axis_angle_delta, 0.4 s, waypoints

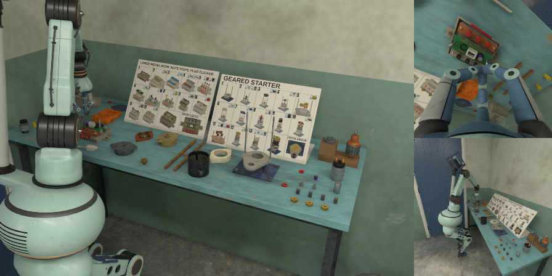R 334 232 118, 0 -1 -100, -1 100 -1, 1, tips 0 -9 145, 8 3 144, -7 3 144. Base. Camera -903 -927 783, 81 38 -44, 43 -90 1

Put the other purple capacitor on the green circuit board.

position: 0.0 0.0 0.7; rotation: -0.40 0.89 -0.21 0.1; gripper: 3.1; thumb: 0.0 -1.3 0.1; index: 1.3 0.7 0.2; middle: -1.4 0.6 0.2
base: 0.0 0.0 0.0
